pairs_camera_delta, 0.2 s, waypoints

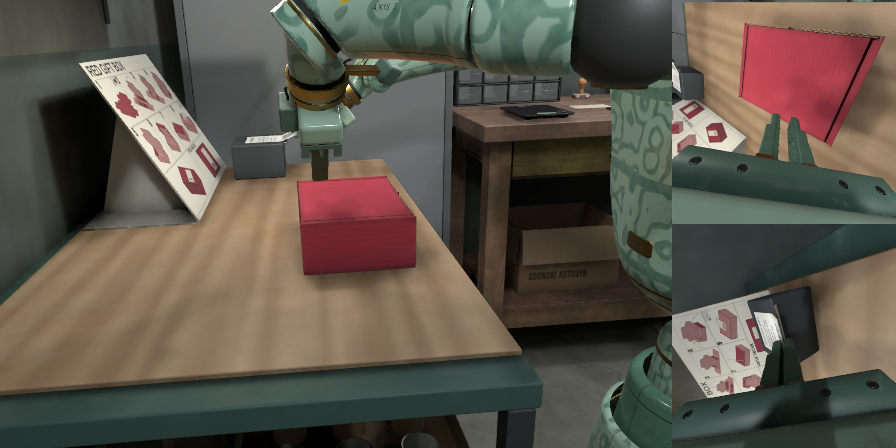R -86 -206 1265, -80 57 16, 59 75 29, 2. L -22 -76 743, -1 60 80, 9 80 -60, 12. Base. Camera 1163, -4 -95 -32

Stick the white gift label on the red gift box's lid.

R: position x=-3 y=-4 z=-1 rotation rx=+0.0 ry=+0.4 rz=-0.9 grip=-2 | L: position x=+0 y=+0 z=+1 rotation rx=-0.6 ry=-0.2 rz=+0.2 | base forward=+0 left=+0 turn_left=+0.0
